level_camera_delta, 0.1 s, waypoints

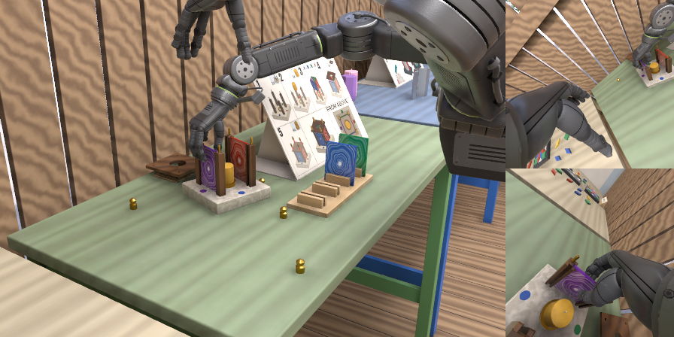R -102 391 1091, -2 100 0, -80 -1 -60, 21, tips 12 23 104, 20 56 105, 6 56 105, -8 33 54, -18 33 51. L -51 117 759, 0 100 0, 84 0 -54, 81, tips 13 10 103, 18 -89 104, 3 -90 105, -11 -90 102, -24 -88 86. Base. Camera 502, 0 36 93, 100 1 0

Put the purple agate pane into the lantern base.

R500498500500499499501t500500500i500499500m500500500r500500500l500500500 L500499500500498500500
